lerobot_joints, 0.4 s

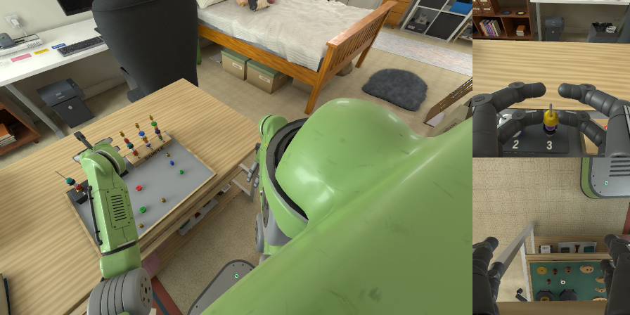R joints 51 -34 67 80 119 150 -22, 286 -450 -5, 0 0 -100, 1 100 0, 126, tips 18 -74 147, 18 74 147, -18 74 147, -18 -74 147. L joints -27 16 33 66 133 72 -82, 731 -30 139, 86 0 -51, -1 -100 0, 13, tips 18 15 131, 18 -14 131, -18 -15 131, -18 15 131. Torso joints 634. Base. Camera 82 -56 671, 40 -44 -81, -74 -68 0
{"right_j1.pos": 50.8, "right_j2.pos": -33.7, "right_j3.pos": 67.4, "right_j4.pos": 79.6, "right_j5.pos": 118.5, "right_j6.pos": 149.6, "right_j7.pos": -21.8, "right_grip.pos": 100, "right_thumb_x.pos": 18.4, "right_thumb_y.pos": -73.8, "right_thumb_z.pos": 146.7, "right_index_x.pos": 18.4, "right_index_y.pos": 73.7, "right_index_z.pos": 146.7, "right_middle_x.pos": -18.4, "right_middle_y.pos": 73.7, "right_middle_z.pos": 146.7, "right_ring_x.pos": -18.4, "right_ring_y.pos": -73.7, "right_ring_z.pos": 146.7, "left_j1.pos": -27.5, "left_j2.pos": 15.6, "left_j3.pos": 33.1, "left_j4.pos": 65.9, "left_j5.pos": 133.4, "left_j6.pos": 71.5, "left_j7.pos": -81.6, "left_grip.pos": 10, "left_thumb_x.pos": 18.4, "left_thumb_y.pos": 14.7, "left_thumb_z.pos": 130.6, "left_index_x.pos": 18.4, "left_index_y.pos": -14.0, "left_index_z.pos": 130.7, "left_middle_x.pos": -18.4, "left_middle_y.pos": -14.9, "left_middle_z.pos": 130.6, "left_ring_x.pos": -18.4, "left_ring_y.pos": 15.2, "left_ring_z.pos": 130.8, "t1.pos": 633.6, "forward.pos": 0.0, "left.pos": 0.0, "turn_left.pos": 0.0}

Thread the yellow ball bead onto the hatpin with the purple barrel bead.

{"right_j1.pos": 50.9, "right_j2.pos": -33.8, "right_j3.pos": 67.4, "right_j4.pos": 79.7, "right_j5.pos": 118.6, "right_j6.pos": 149.6, "right_j7.pos": -21.8, "right_grip.pos": 100, "right_thumb_x.pos": 18.4, "right_thumb_y.pos": -73.8, "right_thumb_z.pos": 146.7, "right_index_x.pos": 18.4, "right_index_y.pos": 73.6, "right_index_z.pos": 146.7, "right_middle_x.pos": -18.4, "right_middle_y.pos": 73.6, "right_middle_z.pos": 146.7, "right_ring_x.pos": -18.4, "right_ring_y.pos": -73.6, "right_ring_z.pos": 146.7, "left_j1.pos": -28.7, "left_j2.pos": 11.1, "left_j3.pos": 35.3, "left_j4.pos": 69.8, "left_j5.pos": 131.9, "left_j6.pos": 74.1, "left_j7.pos": -82.3, "left_grip.pos": 22, "left_thumb_x.pos": 18.4, "left_thumb_y.pos": 21.7, "left_thumb_z.pos": 130.6, "left_index_x.pos": 18.4, "left_index_y.pos": -22.0, "left_index_z.pos": 130.7, "left_middle_x.pos": -18.4, "left_middle_y.pos": -18.3, "left_middle_z.pos": 127.0, "left_ring_x.pos": -18.4, "left_ring_y.pos": 17.9, "left_ring_z.pos": 127.2, "t1.pos": 633.6, "forward.pos": -0.1, "left.pos": 0.1, "turn_left.pos": 0.0}
